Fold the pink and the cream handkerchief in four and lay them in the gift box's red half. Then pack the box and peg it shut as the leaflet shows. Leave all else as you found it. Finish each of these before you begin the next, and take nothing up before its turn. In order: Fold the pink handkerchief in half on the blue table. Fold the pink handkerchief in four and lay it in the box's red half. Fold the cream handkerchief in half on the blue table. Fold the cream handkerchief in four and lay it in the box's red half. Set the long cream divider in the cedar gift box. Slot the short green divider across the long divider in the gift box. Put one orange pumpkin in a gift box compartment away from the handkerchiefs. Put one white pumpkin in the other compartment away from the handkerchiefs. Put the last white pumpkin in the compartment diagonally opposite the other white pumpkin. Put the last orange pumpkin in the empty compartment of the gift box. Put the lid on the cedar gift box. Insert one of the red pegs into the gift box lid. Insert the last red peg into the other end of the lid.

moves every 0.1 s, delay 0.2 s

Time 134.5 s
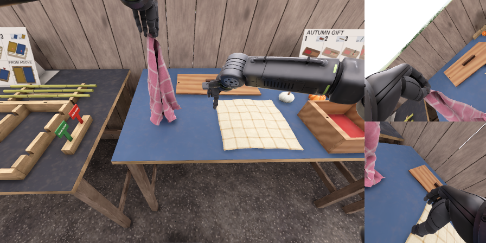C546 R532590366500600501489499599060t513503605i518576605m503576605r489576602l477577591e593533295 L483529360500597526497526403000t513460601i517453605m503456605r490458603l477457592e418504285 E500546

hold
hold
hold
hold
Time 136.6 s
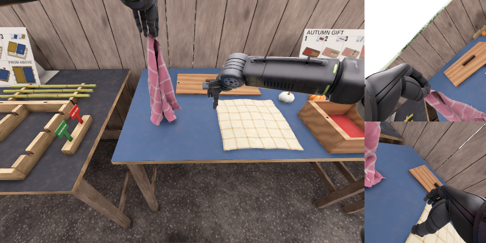C546 R532590366500600501489499599060t513503605i518576605m503576605r489576602l477577591e593533295 L483529360500597526497526403000t513460601i517453605m503456605r490458602l477457592e418504285 E500546

R498498498500500502500t500501500i500499500m501499500r500499500l500499500
R496497498499500504500t500503500i500497500m501497500r500498500l500498501
R492494496499500507500t500504500i500496500m500499500r500497500
R488492495499500511500t500502500m500498500r500499500l500499500
R484490493500499514500t500503500i500497500r500498500e506503497
R482489493499499517500t500508500i500495500m500497500r500497500l500498500e506503497
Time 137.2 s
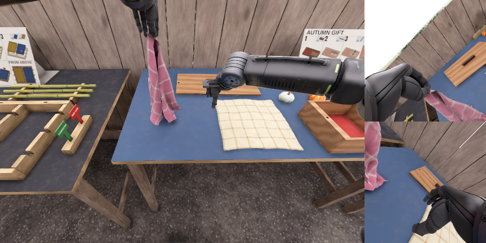C546 R529588365492600500489499599055t513506605i518572605m503574605r489574602l477575592e594533295 L483529360500597526497526403000t513460601i517453605m503456605r490458603l477457592e418504285 E500546

R480489492499499518500t500501500i500499500m500499500
R478489492499500519500t500505500i500496500m500498500r500497500l500498500
R477489491499500520500t500499500i500500501m500497500
R477489492499500520500t500501500i500499500r500498500l500498500
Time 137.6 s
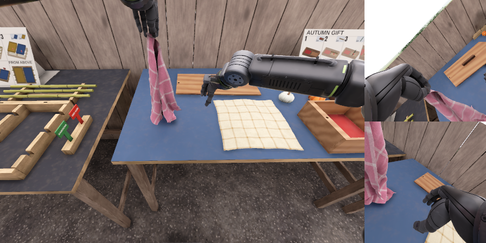C546 R522585363472596499488498599048t513510605i518569605m503572605r489571602l477572592e597535294 L483529360500597526497526403000t513460601i517453605m503456605r490458602l477457592e418504285 E500546

R476491492499499520500t500502500i500498500m500499500r500498500
R475493492499499520500t500508500i500495500m500499500r500497500l500498500
R476499492499499521500t500501500i500499500
R477504493499500520500t500505499i500497500m500497500r500497500l500498500
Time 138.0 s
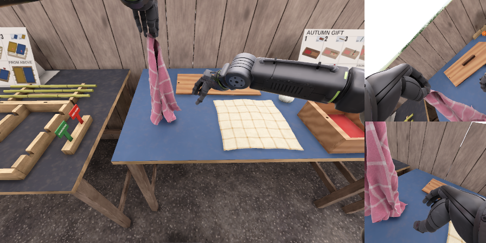C546 R513581360450586497488496599042t513513605i518566605m503570605r489569602l477570592e598539293 L483529360500597526497526403000t513460601i517453605m503456605r490458602l477457592e418504285 E500546

R478511495499500515500t500498500i500501500m500496500
R479517496500500510500t500499500i500499500m500498500r500498500l500498500e492516507
R480519497t500498500m500497500
R481519498
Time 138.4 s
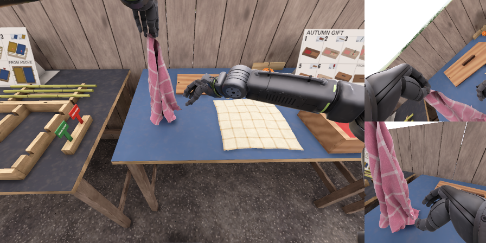C546 R504584359434575496489495599039t513514604i518565605m504566605r489566602l477568592e598546294 L483529360500597526497526403000t513460601i517453605m503456605r490458603l477457592e418504285 E500546

R483518498
R486515498500500500500
R490511498
R494507498
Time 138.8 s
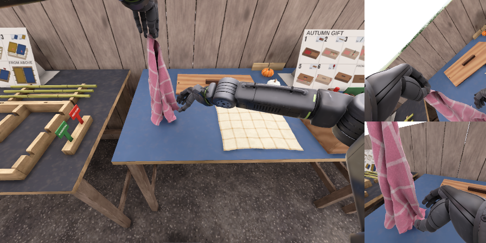C546 R498591359433574496489495599038t513514604i518565605m504564605r489565602l477567592e594550297 L483529360500597526497526403000t513460601i517453605m503456605r490458602l477457592e418504285 E500546

R496503498
hold
hold
hold
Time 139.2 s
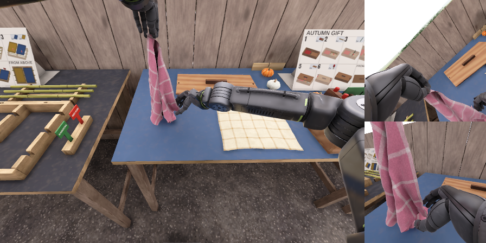C546 R497593358433574496489495599038t513514604i518565605m504564605r489565602l477567592e593552298 L483529360500597526497526403000t513460601i517453605m503456605r490458603l477457592e418504285 E500546

Rt500502500i500498500m500498500r500497500l500498500
Rt500503500m500499500l500497500
Rt500509499i500495499m500498499
Rt500501500i500499500m500499500
Rt500506500i500496500m500498500r500498500l500497500
Rt500499501i500499501l500498500
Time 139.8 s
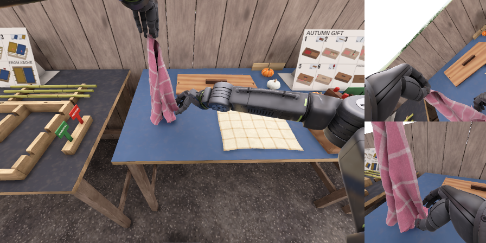C546 R497593358433574496489495599030t513519604i518561605m504563605r489563602l477565592e593552298 L483529360500597526497526403000t513460601i517453605m503456605r490458603l477457592e418504285 E500546

Rt500502500i500499500m500499500l500498500
Rt500499500m500499500
Rt500501500i500498500m500498500r500497500l500498500
R499499499t500502500m499500500l500497500
Rt500508499i500496500m500499500l500498500
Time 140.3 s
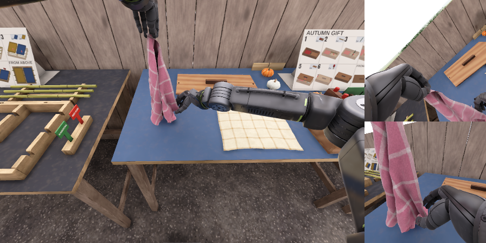C546 R497593358433574496489495599027t513520604i518560605m504560605r489560602l477562592e593552298 L483529360500597526497526403000t513460601i517453605m503456605r490458603l477457592e418504285 E500546

Rt500501500i500499500
Rt500505499i500496499m500498500r500497500l500497500
Rt500499500i500498500l500498500
Ri500499500m500501500l500498500
